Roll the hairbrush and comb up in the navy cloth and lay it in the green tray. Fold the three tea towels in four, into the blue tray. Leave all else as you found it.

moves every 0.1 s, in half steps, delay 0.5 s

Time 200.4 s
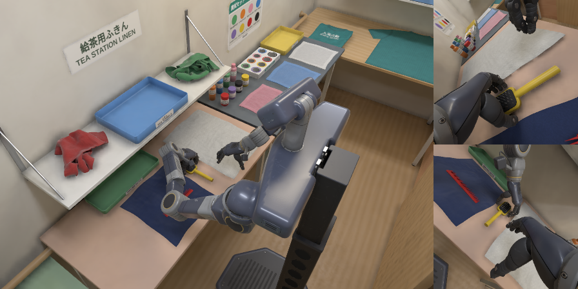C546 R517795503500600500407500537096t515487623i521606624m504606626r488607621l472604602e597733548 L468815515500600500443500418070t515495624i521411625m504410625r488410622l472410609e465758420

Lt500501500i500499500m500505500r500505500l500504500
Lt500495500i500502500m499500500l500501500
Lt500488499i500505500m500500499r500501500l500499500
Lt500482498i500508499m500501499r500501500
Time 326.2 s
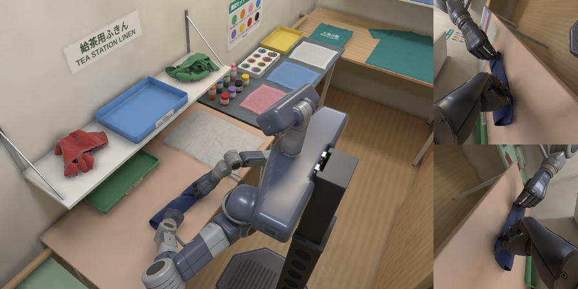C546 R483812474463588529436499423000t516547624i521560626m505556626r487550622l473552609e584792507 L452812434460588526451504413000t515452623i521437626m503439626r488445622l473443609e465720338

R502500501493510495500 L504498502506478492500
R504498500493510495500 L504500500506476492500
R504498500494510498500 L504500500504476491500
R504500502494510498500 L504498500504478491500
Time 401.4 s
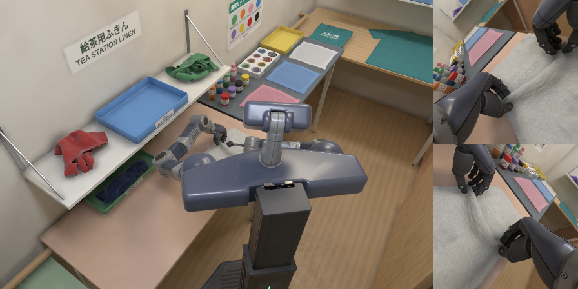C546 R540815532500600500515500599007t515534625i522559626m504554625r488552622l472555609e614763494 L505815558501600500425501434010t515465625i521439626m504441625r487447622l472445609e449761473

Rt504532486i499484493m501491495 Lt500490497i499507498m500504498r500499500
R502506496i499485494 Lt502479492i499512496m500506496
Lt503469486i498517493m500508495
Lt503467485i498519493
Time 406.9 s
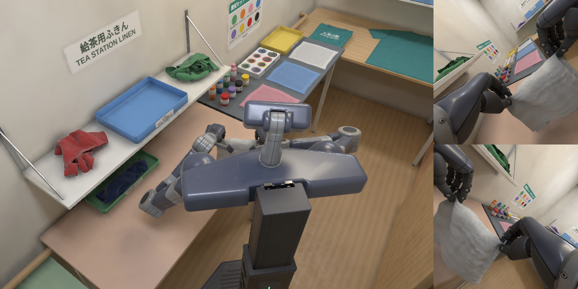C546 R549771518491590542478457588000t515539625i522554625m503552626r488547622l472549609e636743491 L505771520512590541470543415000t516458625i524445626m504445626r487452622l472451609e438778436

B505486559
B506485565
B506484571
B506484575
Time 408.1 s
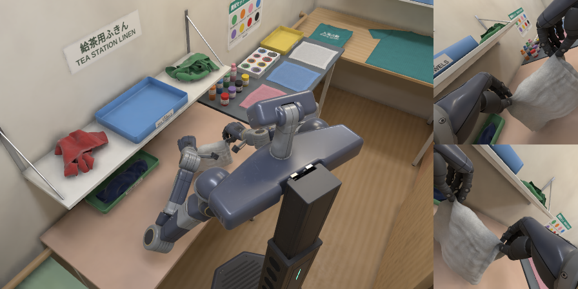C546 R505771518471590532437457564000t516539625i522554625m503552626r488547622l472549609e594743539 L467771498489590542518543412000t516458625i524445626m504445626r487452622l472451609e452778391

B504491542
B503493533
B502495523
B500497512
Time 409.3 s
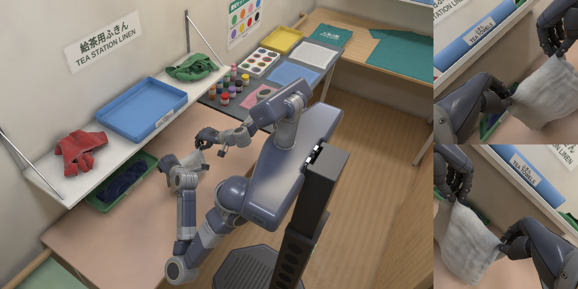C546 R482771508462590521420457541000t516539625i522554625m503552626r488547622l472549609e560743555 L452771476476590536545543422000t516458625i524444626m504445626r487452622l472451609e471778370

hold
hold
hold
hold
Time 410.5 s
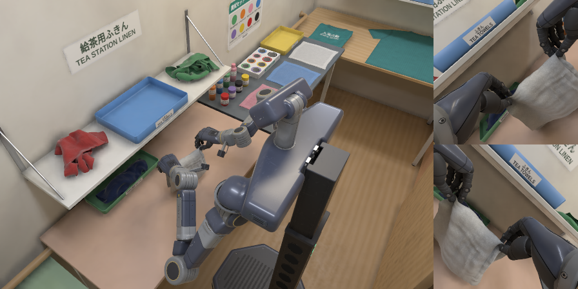C546 R482770508463590521420457541000t516539625i522554625m503552626r488547622l472549609e560742555 L452770476477590536545543421000t516458625i524444626m504445626r487452622l472451609e470777371

R503452499e499456502 L501452498e495456502
R501458498e500458500 L501456498e497458501
R501458498e500458500 L503458499e499458502
R503458499e500458500 L503458499e499458502
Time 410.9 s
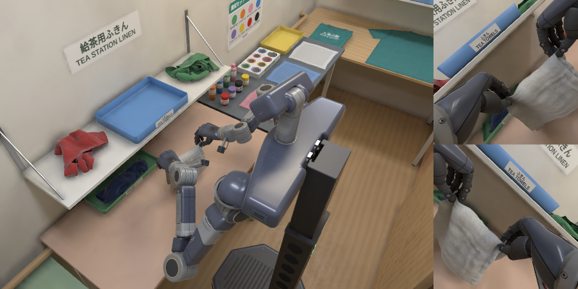C546 R482762508463590521420457541000t516539625i522554625m503552626r488547622l472549609e559734555 L452762476477590536545543421000t516458625i524444626m504445626r487452622l472451609e470769371

R503460499e502460501 L503460499e500460500
R503460499e502460501 L503460499e500460500
R503460499e502460501 L501460498e502460501
R503458499e500460500 L501458498e500460500
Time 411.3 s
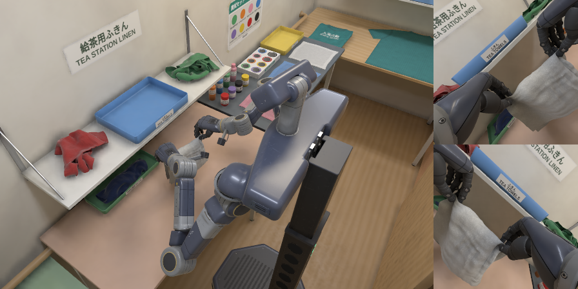C546 R482752508463590521420457541000t516539625i522554625m503552626r488547622l472549609e559724555 L451752476477590536545543422000t516458625i524444626m504445626r487452622l472451609e469759371

R503460499e500462500 L503460499e500460500
R501460498e500460500 L503460499e499460502
R501458498e500460500 L503458499e499460502
R503458499e500460500 L503458499e499460502
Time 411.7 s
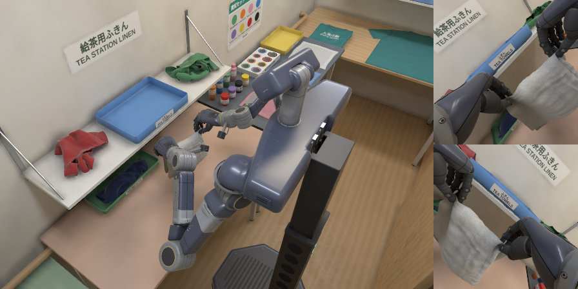C546 R482742508463590521420457541000t516539625i522554625m503552626r488547622l472549609e559715555 L452742476477590536545543421000t516458625i524444626m504445626r487452622l472451609e469750371

R503460499e502460501 L503460499e500460500
R503460499e502460501 L501460498e500458500
R503458499e502460501 L501460498e500458500
R503460499e500460500 L503460499e500460500
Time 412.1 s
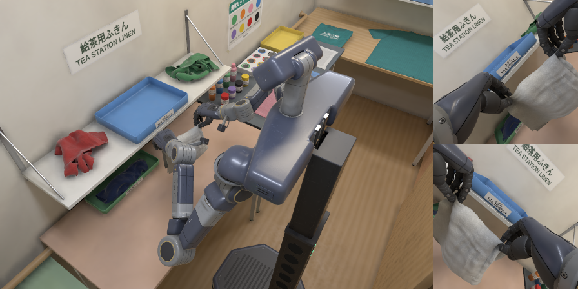C546 R482734508463590521420457541000t516539625i522554625m503552626r488547622l472549609e559706555 L452734476477590536545543422000t516458625i524444626m504445626r487452622l472451609e469741371

R503460499e500460500 L503460499e500460500
R501462498e500460500 L503462499e502462501
R501468498e503462499 L503468499e508464497
R503478499e504472500 L503478499e508472497
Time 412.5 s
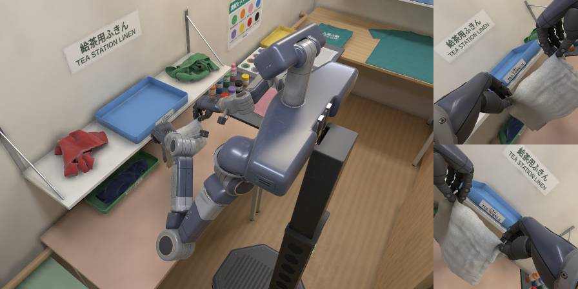C546 R482725508463590521420457541000t516539625i522554625m503552626r488547622l472549609e559698555 L451725476477590536545543422000t516458625i524444626m504445626r487452622l472451609e469732371

R503488499e503486499 L501488498e505486498
R503496499e500496500 Le500498500
L503498499
hold
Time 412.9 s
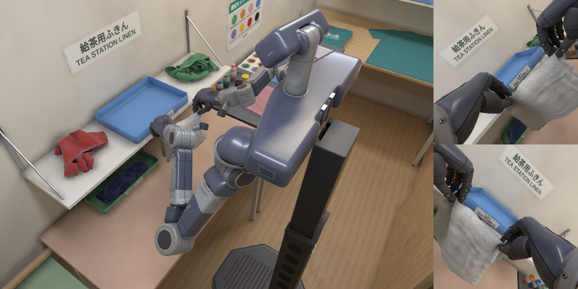C546 R482717508463590521420457541000t516539625i522554625m503552626r488547622l472549609e559689555 L452717476477590536545543422000t516458625i524444626m504445626r487452622l472451609e470724371

hold
hold
R503498497
hold
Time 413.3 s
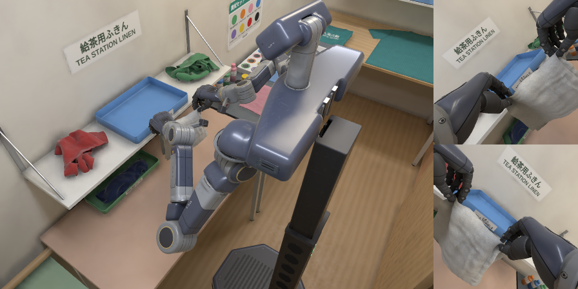C546 R482715508463590521420457541000t516539625i522554625m503552626r488547622l472549609e560687555 L451715476477590536545543422000t516458625i524444626m504445626r487452622l472451609e471722370

hold
hold
hold
R503496499 L503496499
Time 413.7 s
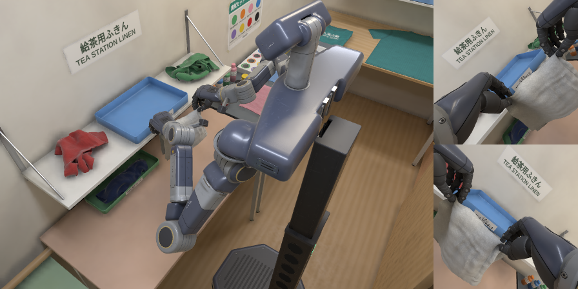C546 R482715508463590521420457541000t516539625i522554625m503552626r488547622l472549609e560687555 L451715476477590536545543422000t516458625i524444626m504445626r487452622l472451609e471722370

R503484499 L503486499
R502472501502498501500 L503472499502498501500
R499456502503496503500 L500456500503496503500
R496444505503494503500e505470509 L498444499503494503500
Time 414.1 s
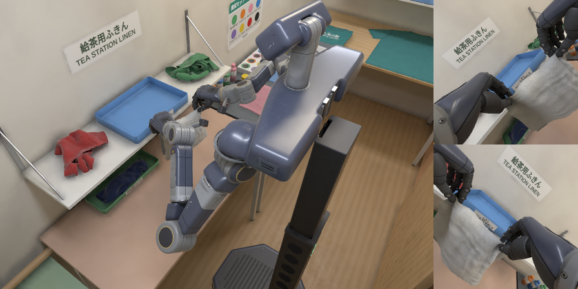C546 R482715508463590521420457541000t516539625i522554625m503552626r488547622l472549609e560687555 L451715476477590536545543422000t516458625i524444626m504445626r487452622l472451609e471722371

R494440508503494503500e506468507 L499438502503494503500
R492440510503496503500e505470509 L498440506503496503500
R487442512503496503500e507470509 L492442508503496503500
R483444515504494506500e511472505 L491444507503494503500
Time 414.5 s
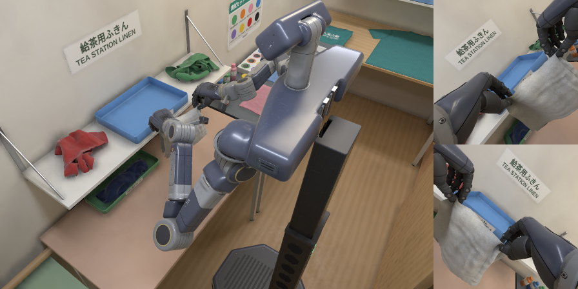C546 R481708508461589522420455539000t516539625i522554625m503552626r488547622l472549609e560685555 L451708476475589537546545423000t516458625i524444626m504445626r487452622l472451609e467720373

R480446518504492506500e517478505 L488448508505492504500
R475450520505492504500e515484506 L484452513504492506500
R469458524504494506500e510486502 L478458517504494506500
R463466528504496506500 L473466519504494506500
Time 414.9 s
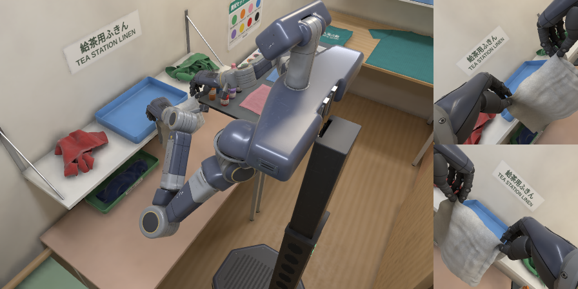C546 R479696511459588522419453536000t516539625i522554625m503552626r488547622l472549609e560678557 L450696477472588538547547425000t516458625i524444626m504445626r487452622l472451609e457712379

R459472531504496506500 L467472523504496506500
R457478532502496505500 L461478527505496504500
R455482531502496505500e498500499 L458482528505496504500e490484513
R453486530502496505500e496496500 L458486528504496506500
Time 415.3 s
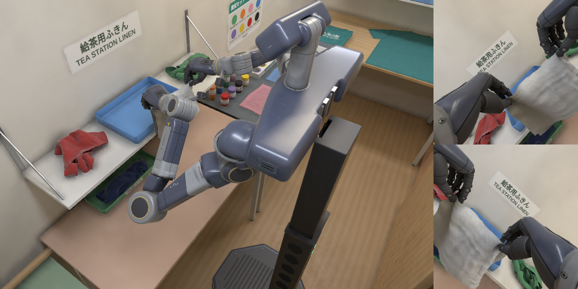C546 R471685516454586523419449529000t516539625i522554625m503552626r488547622l472549609e563673558 L445685481466586539549551430000t516458625i524444626m504445626r487452622l472451609e450704386

R453488530504496506500 L456488527504496506500
R455490531 L456490527
R455494531503498503500 L455494529503498503500
R452498532 L455498531
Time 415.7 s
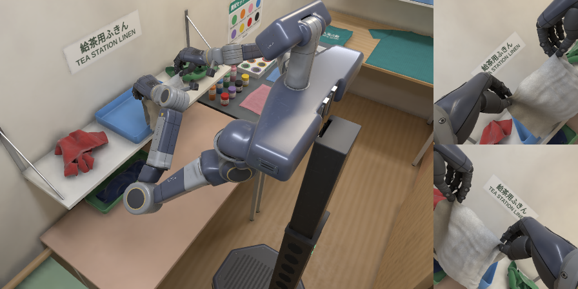C546 R462681523451584523420446526000t516539625i522554625m503552626r488547622l472549609e563673558 L437681487463584540550554432000t516458625i524444626m504445626r487452622l472451609e447700390

R452502532501498503500e482498497 L455502531
R453504530 L454502528
R453506530 L454506528e496490516
R453510530 L455510529e496490516
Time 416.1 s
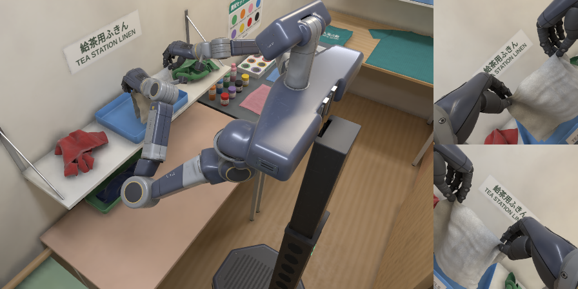C546 R451679530448582523421443523000t516539625i522554625m503552626r488547622l472549609e560673558 L426679494459582540550557434000t516458625i524444626m504445626r487452622l472451609e446698393

R455512529 L454512528e497492518
R455514529 L454514528e498494521
R455518529 L455518529e500496522
R458520528 L456520527e500496522
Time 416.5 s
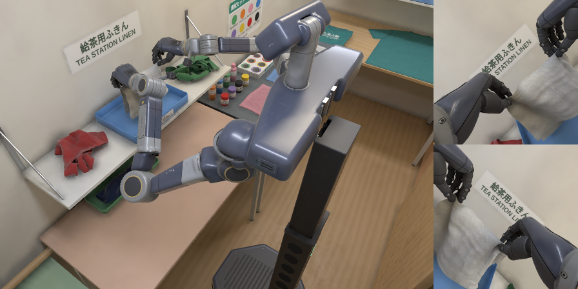C546 R440680538447582523421443522000t516539625i522554625m503552626r488547622l472549609e556673557 L416680501459582541549557435000t516458625i524444626m504445626r487452622l472451609e445696397

R463520526 L461520525
R470518520 L467518521
R478512512 L477514514
R488508508 L486508507
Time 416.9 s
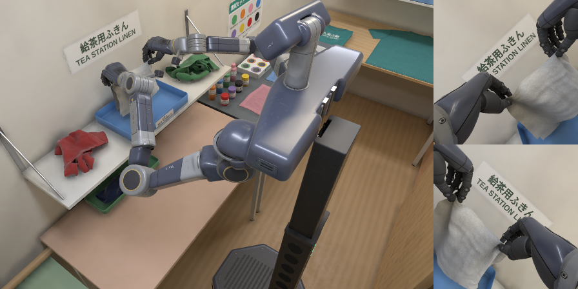C546 R429684545447582523421443522000t516539625i522554625m503552626r488547622l472549609e550674555 L405684508459582541550557435000t516458625i524444626m504445626r487452622l472451609e445695401

R497504503 L495502502
hold
L503498497
hold
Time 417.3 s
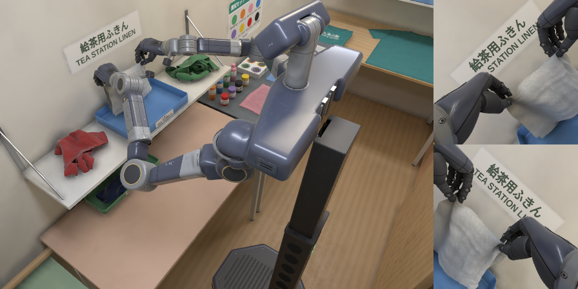C546 R421688550447582523421443522000t516539625i522554625m503552626r488547622l472549609e545675553 L396688514459582541549557435000t516458625i524444626m504445626r487452622l472451609e445694405

hold
hold
hold
hold
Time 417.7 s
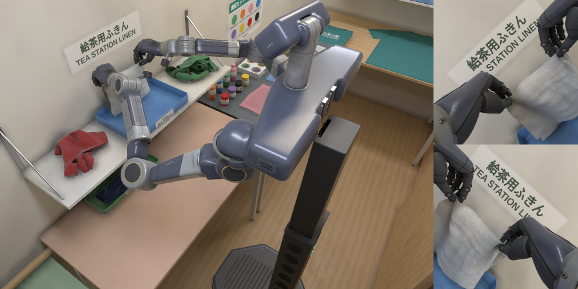C546 R421689551447581523421442522000t516539625i522554625m503552626r488547622l472549609e545676553 L396689514459582541549557435000t516458625i524444626m504445626r487452622l472451609e445694405

hold
hold
hold
hold
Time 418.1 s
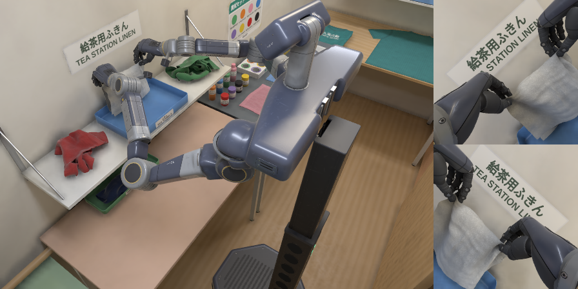C546 R421689551447581523421442522000t516539625i522554625m503552626r488547622l472549609e545676553 L396689514459582541549557435000t516458625i524444626m504445626r487452622l472451609e445694405

R498504504503500503500 L498504504503498503500
R494510508506500507500 L497510507506498507500
R496518509506502511500 L498518510508500512500
R499520508507502514500 L501522509509500515500
R505520504508500512500 L505522504508500512500
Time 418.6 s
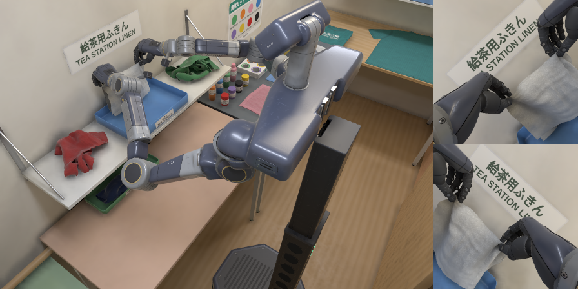C546 R421689551447581524422442522000t516539625i522554625m503552626r488547622l472549609e545676553 L396689514459581541549558435000t516458625i524444626m504445626r487452622l472451609e445694405

R510516498 L510516498
R521512487500500500500e510506502 L519510486500500500500
R528508479496500494500e512490507 L526508478496500494500
R531508478494500489500 L529508477494500489500
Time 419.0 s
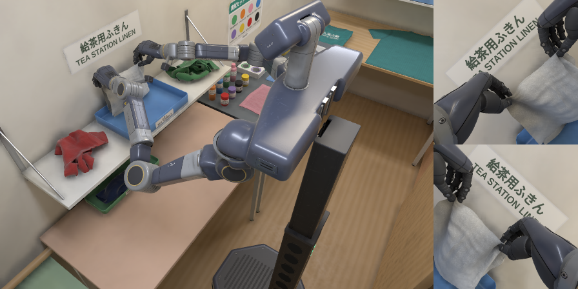C546 R419692553441576528426436520000t516539625i522554625m503552626r488547622l472549609e545683552 L394692517452576545545565438000t516458625i524444626m504445626r487452622l472451609e448700406

R529510477492500488500 L531510478492500488500
R527512481492500488500 L528512479492500488500e494492489
R527516483493500486500 L525516480490500487500
R527518483493500486500 L525518482490500487500
